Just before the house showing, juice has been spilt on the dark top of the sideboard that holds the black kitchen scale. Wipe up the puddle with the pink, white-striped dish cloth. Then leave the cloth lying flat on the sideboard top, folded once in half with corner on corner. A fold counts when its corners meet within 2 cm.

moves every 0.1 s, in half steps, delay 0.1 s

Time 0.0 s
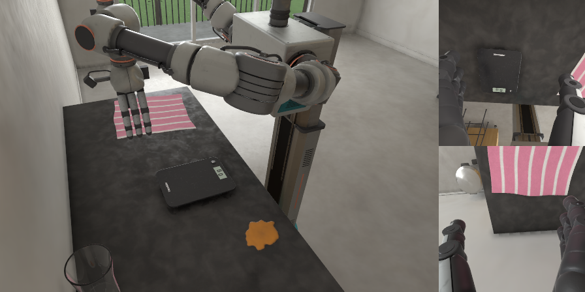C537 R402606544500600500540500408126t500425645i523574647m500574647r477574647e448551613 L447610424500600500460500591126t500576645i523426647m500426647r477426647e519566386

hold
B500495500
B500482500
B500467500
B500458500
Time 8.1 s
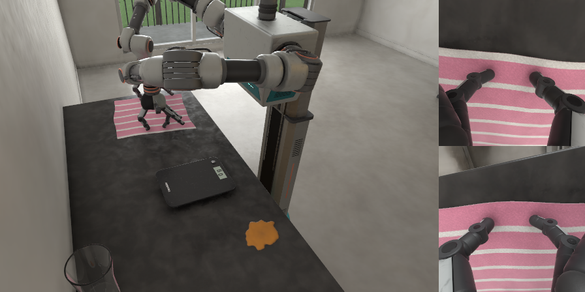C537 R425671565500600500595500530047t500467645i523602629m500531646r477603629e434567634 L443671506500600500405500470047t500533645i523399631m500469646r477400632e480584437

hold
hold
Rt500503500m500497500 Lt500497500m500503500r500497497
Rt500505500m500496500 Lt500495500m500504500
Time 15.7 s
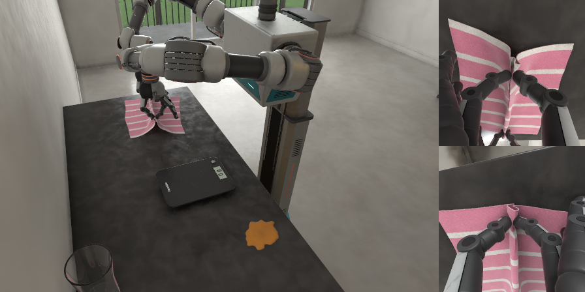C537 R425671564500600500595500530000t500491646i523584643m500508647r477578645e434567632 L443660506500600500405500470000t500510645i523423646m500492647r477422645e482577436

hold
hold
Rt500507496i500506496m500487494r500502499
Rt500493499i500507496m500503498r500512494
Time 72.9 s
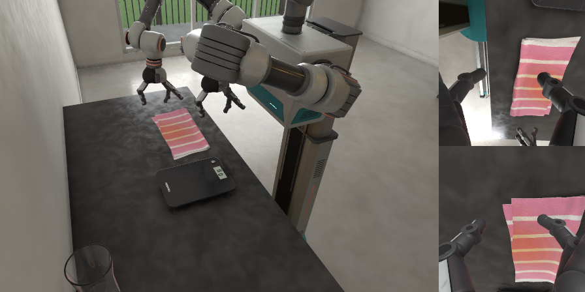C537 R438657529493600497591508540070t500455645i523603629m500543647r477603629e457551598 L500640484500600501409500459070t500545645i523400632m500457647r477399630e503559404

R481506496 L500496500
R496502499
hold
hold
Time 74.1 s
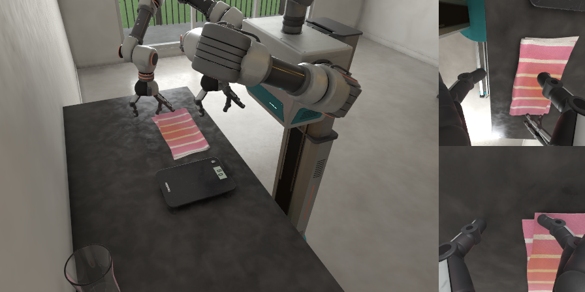C537 R430670527491600496591510540070t500455645i523603629m500543647r477603629e450558591 L499639484500600500409500459070t500545645i523400632m500457647r477398629e503559403

R498508499
R497506498
R494504495
R492504494m500500501
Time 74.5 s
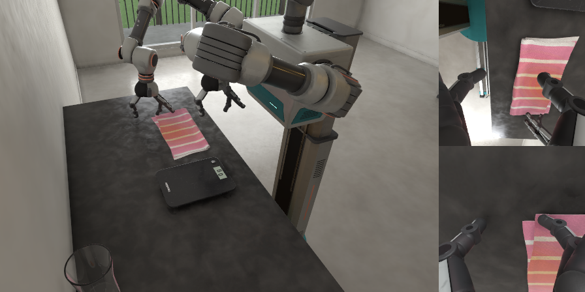C537 R430671527492600496591509540070t500455645i523603629m500543646r477603629e449558590 L500639484500600500409500459070t500545645i523400632m500457647r477398629e503559403

R490504493e495506496
R490504493m500499501e495506496
R489504495m500498501e496504495
R489506495e496504492
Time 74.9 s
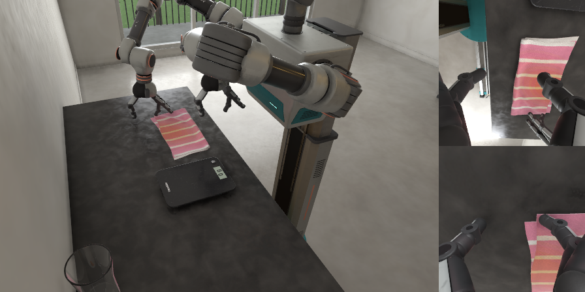C537 R428671525492600496591509540072t500455645i523603629m500545646r477603629e449559589 L500639484500600500409500459070t500545645i523400632m500457647r477398629e503559403

Rm500497501e498502496
Rm500496501
hold
hold
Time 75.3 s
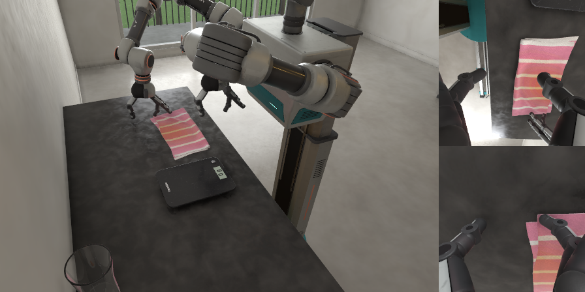C537 R427671525492600496591509540072t500455645i523603629m500545646r477603629e448559588 L500639484500600500409500459070t500545645i523400632m500457647r477398629e503559403

Rm500496501 L479520485500498500500
Rm500495501 L458542470500494497500
L443558459500490497500
R496506499 L437568454501490498500
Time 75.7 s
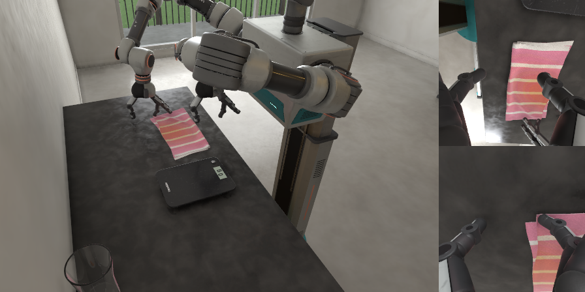C537 R427670525492600496591509540070t500455645i523603629m500543647r477603629e448559588 L494645479501600500410501457070t500545645i523400631m500457647r477398629e503562401

L437574454501492498500
L442576458500492500500
L451574465500492500500
L464568474500492500500
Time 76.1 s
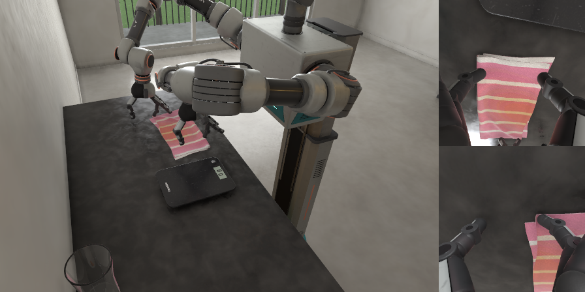C537 R427670525492600496591509540069t500455645i523603629m500543647r477603629e448559589 L481661469502600501413503451070t500545645i523400631m500457647r477398629e502574394

L479548488
Rm500497500 L492528497
L499516502
L499512502
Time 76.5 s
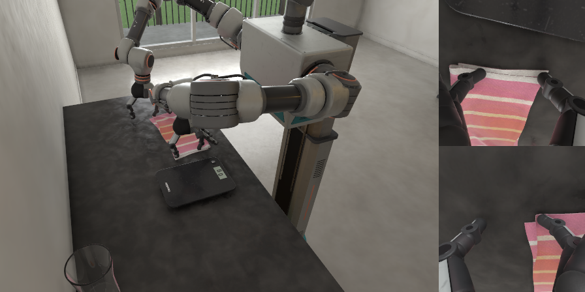C537 R427671525492600496591509540069t500455645i523603629m500542647r477603629e448559588 L478671467502600501414503448070t500545645i523400631m500457647r477398629e501581393

R496504499
R495504496m500499501
R494506495 Lt500500501
R491506496m500500501
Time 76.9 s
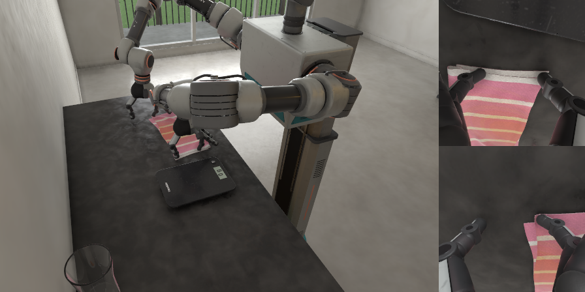C537 R427671524492600496591509540068t500455645i523603629m500541646r477603629e448559588 L478671467502600501414502448070t500545644i523400631m500457647r477398629e500582393

R489506495 Lm500501500
R490506493 L500506500
R490506493
R491506496
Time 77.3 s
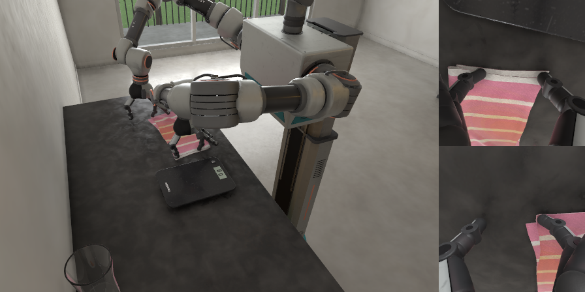C537 R425671523492600496591509540070t500455645i523603629m500543647r477603629e448560587 L478671467501600501414502448070t500545645i523400631m500457646r477398629e500582393

hold
hold
Rm500498500
hold
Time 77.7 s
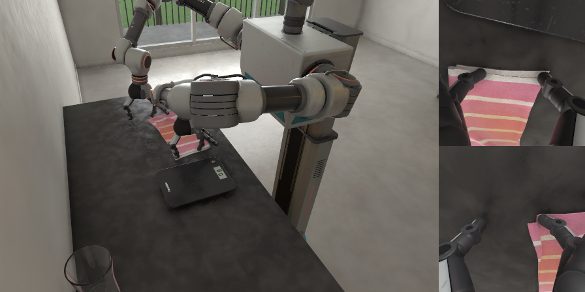C537 R425671523492600496591509540070t500455645i523603629m500543647r477603629e447560586 L478671467501600501414502448070t500545645i523400631m500457646r477398629e500582393

R496504499 L498504499
R498498499 L498496499e500492503
R500488500 L498482499
R506478502 L503454500
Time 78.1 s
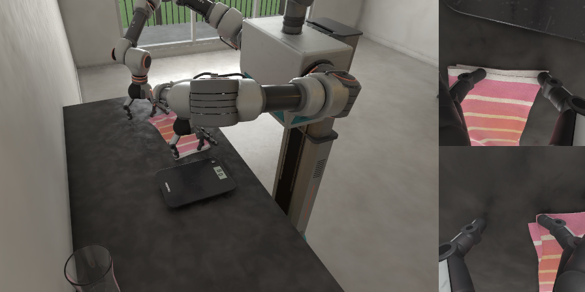C537 R425670523492600496591509540069t500455645i523603629m500542647r477603629e447560587 L477671467502600501414502448070t500545645i523400631m500457646r477398629e500581393

R514470505m500501500 L510430497
R521472508 L514414495
R523480509 L514408495
R520490510 L511420495
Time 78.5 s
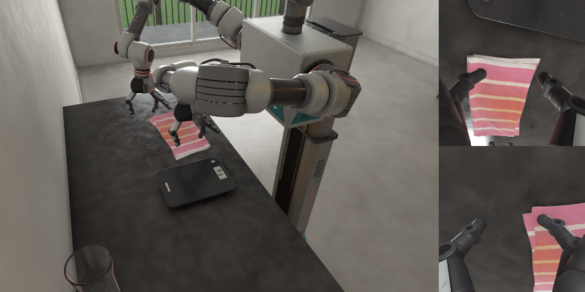C537 R428664524491599496591510540069t500455645i523603629m500542647r477603629e450556590 L480654466502600501414502448070t500545645i523400631m500458646r477398629e504573391

R516494509 L505438496
L503466500
R503500500
hold
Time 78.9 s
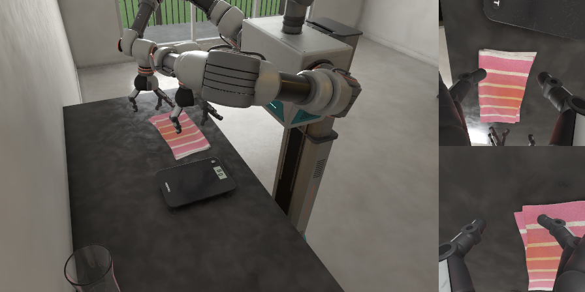C537 R431663525491600496591510540069t500455645i523603629m500543647r477603629e452555592 L481643466502600501414502448070t500545645i523400631m500458646r477398629e508566389

hold
hold
hold
L499500502
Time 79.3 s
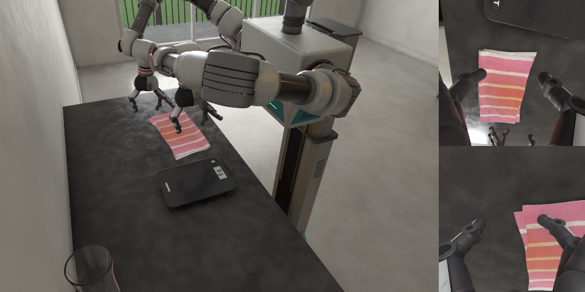C537 R431663525491600496591510540069t500455645i523603629m500543647r477603629e452555592 L481643465502600501414502448070t500545645i523400631m500458646r477398629e508566389

hold
hold
hold
R502504501501492498500t500505500m500494500
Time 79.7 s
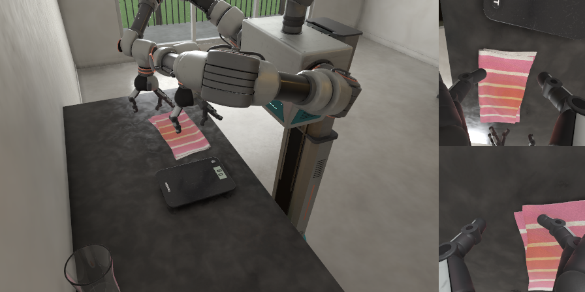C537 R431663525491600496591510540069t500455645i523603629m500543647r477603629e452555592 L481643466502600501414502448070t500545645i523400631m500458646r477398629e508566389

R506508502502482497500t500511500m500489500
R508510503504478495500t500512500m500488500
R508512503504478495500t500512500m500488500
R506512502504480495500t500512500m500488500
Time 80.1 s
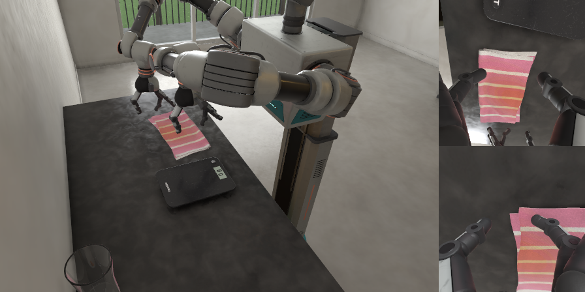C537 R432665526494600497585506552050t500464645i523603629m500533647r477603629e451556592 L481643466502600501414502448070t500545645i523400631m500458646r477398629e508566389

R506510502502480497500t500512500m500488500
R506510502502478497500t500503500m500498500e493518503
R508510503504478495500t500510497i500497502m500486495r500497502
R508510503504480495500t500503500i500501500m500497500r500500501
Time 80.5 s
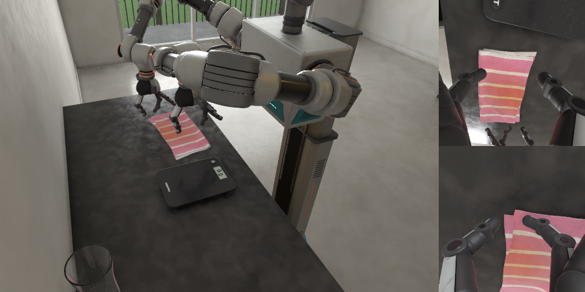C537 R434667526498600499576503565031t500474645i523602629m500522647r477603629e450559592 L481643466502600501414502448070t500545645i523400631m500458646r477398629e508566389

R507510500504482495500t500505500i500501499m500497501
R504506501502488497500t500505499i500501499m500495499
Rt500518493i500496503m500474488r500496503
R500500500t500503500i500500501m500496499r500501500
